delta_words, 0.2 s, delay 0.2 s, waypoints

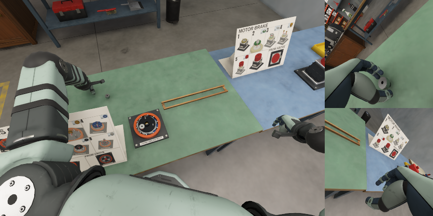R 449 545 212, 0 100 1, 38 -1 93, 20, tips 12 16 104, 13 62 105, 5 36 62, -8 34 55. L -418 693 520, 0 100 0, 57 0 -82, 37, tips 12 -14 104, 20 -64 105, 5 -64 105, -8 -34 55. Base. Head 12 60. Camera 717, 0 87 50, 100 0 0

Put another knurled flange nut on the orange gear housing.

R right 1 open 1t500500500i500499500m500500500r500500500 L away 1 tipaway 0 close 8t500495500i500504500m500504500r500500499 B500500500 E500500
